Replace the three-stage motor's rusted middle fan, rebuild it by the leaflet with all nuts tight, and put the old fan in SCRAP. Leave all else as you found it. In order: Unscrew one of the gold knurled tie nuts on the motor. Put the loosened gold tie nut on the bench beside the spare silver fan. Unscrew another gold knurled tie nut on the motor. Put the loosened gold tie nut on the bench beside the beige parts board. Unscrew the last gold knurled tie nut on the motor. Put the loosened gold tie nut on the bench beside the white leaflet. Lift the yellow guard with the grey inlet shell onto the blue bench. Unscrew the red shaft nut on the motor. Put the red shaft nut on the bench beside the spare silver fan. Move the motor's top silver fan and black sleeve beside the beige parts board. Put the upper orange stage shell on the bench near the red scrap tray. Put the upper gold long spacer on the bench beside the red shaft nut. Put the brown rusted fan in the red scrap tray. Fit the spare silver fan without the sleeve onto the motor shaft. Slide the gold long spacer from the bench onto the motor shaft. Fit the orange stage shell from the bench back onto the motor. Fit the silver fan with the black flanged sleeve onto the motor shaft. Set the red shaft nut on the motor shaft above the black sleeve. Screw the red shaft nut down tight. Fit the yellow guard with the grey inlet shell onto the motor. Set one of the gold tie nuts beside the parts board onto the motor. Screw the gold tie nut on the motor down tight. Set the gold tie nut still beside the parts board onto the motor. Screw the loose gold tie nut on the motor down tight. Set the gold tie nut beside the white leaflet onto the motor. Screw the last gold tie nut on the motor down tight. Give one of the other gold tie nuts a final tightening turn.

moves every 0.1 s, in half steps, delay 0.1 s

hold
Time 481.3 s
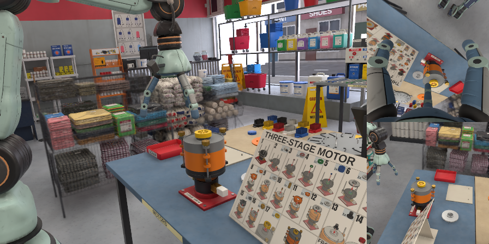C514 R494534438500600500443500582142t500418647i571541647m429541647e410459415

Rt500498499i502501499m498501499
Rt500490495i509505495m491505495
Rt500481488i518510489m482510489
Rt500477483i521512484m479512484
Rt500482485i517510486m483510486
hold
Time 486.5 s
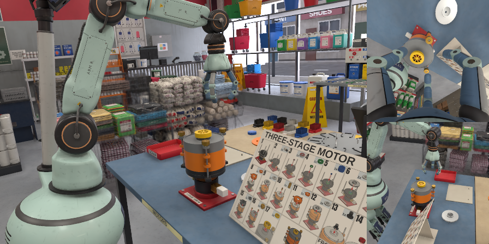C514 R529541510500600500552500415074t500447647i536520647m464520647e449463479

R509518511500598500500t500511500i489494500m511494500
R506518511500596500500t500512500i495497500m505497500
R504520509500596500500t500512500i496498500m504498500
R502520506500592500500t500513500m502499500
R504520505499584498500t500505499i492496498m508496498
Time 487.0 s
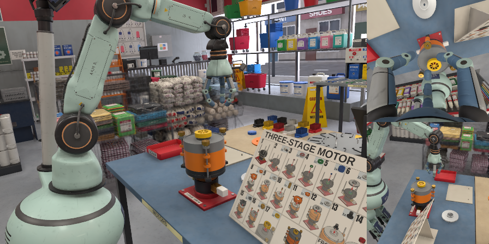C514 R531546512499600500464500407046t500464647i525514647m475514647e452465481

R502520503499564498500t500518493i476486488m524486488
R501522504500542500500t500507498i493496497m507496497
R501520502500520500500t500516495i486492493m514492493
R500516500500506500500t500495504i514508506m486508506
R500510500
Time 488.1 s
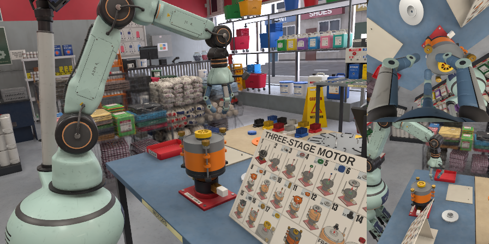C514 R532552513500600500428500430038t500473647i523513646m477513646e454466482

R500526500
R502546499
R503562498
R500562497
R502550499t500505500i496498500m504498500
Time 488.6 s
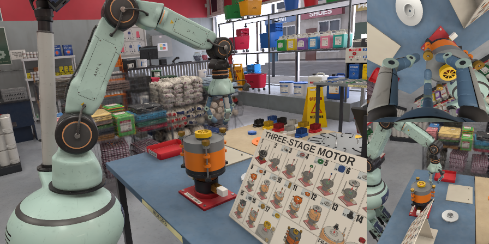C514 R532564513500600500428500430038t500473647i523513646m477513646e457467483

R500534500
R500524500t500505500i496498500m504498500
R500510500t500505500i496497500m504497500
Rt500505500i496497500m504497500
Rt500505500i496497500m504497500
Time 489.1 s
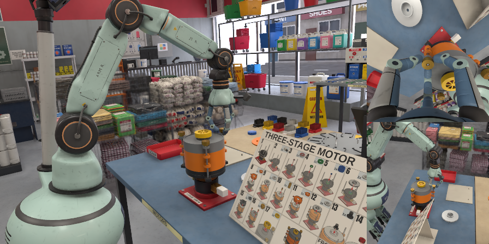C514 R532570513500600500428500430024t500480647i518510647m482510647e459469484

Rt500501500i496498500m504498500
Rt500505498i495497498m505497498
R500500500500498500500t500514493i484491491m516491491
R500500500500484500500t500522488i475486482m526485482
R500500500500466500500t500524487i472484480m528484480
R500498500500450500500t500523487
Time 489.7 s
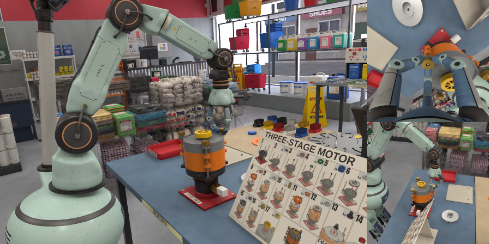C514 R532571513500600500432500427019t500483646i515509646m484509646e459469484

R500498500500444500500i474484481
R500498500500464500500
hold
hold
hold
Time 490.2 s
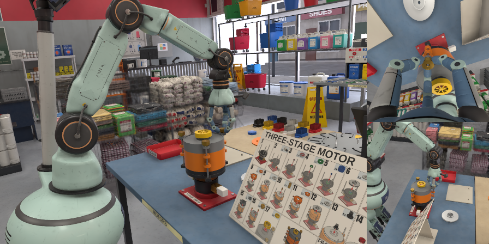C514 R532571513500600500461500408019t500483646i514509646m484508646e459469484

hold
R499498498
R499496498
Ri475483481
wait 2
R499496498502468499500t500520489i477485484m526487483
R499496498502436499500t500519490i478486485m524488484
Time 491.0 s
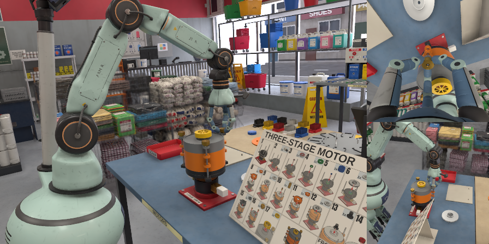C514 R532571513500600500469500405019t500483646i515509646m484509646e459469484

R499496498500414500500t500518490i480486486m523488485
R499496498500398500500t500517491i480487487m522489486
R499496498500390500500i481487488m521489487
R499496498500388500500i481488488
R500498500500388500500t500517492m520490488
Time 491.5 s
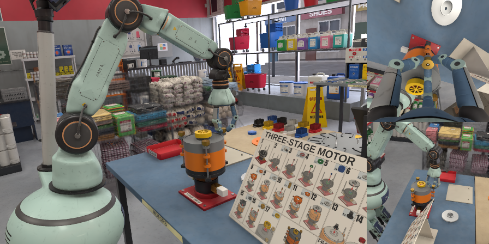C514 R532570513500600500559500419019t500483646i516508646m485509646e459469484

R500498500500390500500
R500496497500388500500t500516492i482488488
R500496497500388500500
R500498500500388500500
R500498500500392500500m519489489
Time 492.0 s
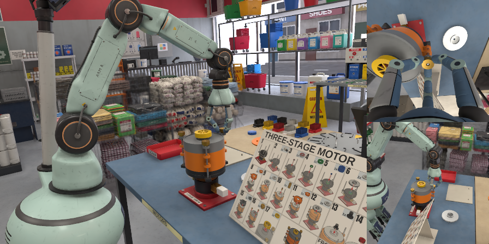C514 R532570513500600500600500500019t500482646i516508646m485509646e459469484

R500496500500392500500
R500496500500390500500
R500498500501388502500
R502498499501390502500
R500496500502390499500
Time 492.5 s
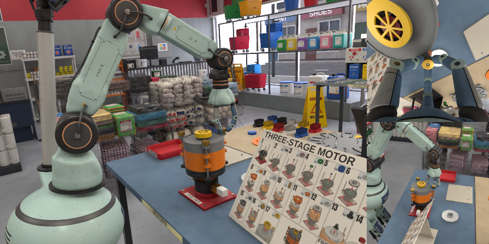C514 R532570513499600500550500586019t500483646i516508646m485509646e459469484

R500496500502392499500
R500498500500388500500
R500498500500388500500
R500496500500390500500
R499496498502388499500i481489489
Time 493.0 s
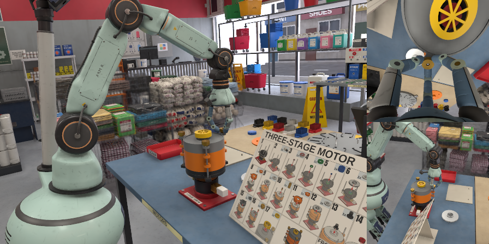C514 R532570513500600500451500587019t500483646i516508646m485509646e459469484

R500498500502390499500
R500498500500392500500t500512494i486491492m515491492
R500496500500404500500t500504499i495497498m505497498
R500498500500430500500t500499500i501500500m499501500
R499498498500486500500t500497500i503501500m498502500
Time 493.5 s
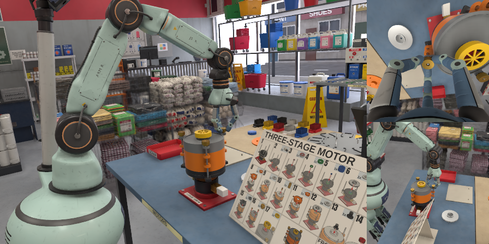C514 R532570513500600500401500511021t500482647i516509646m484509647e459469484

R500498500500546500500t500495499i505502499m496503499
R500498500500586500500t500495500i505503500
R500500500500608500500t500496500i503502500m497502500
R500500500500618500500
R500500500498620501500
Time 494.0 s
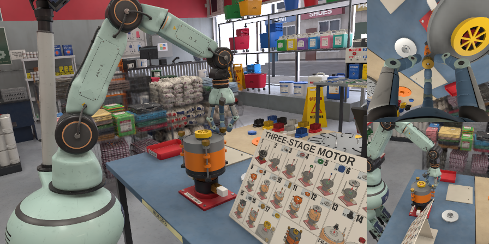C514 R532570513500600500425500566032t500476647i521512646m479512646e459469484

R500500500498618501500
R500500500500616500500
R500500500500618500500
R500500500500620500500
R500500500498618501500
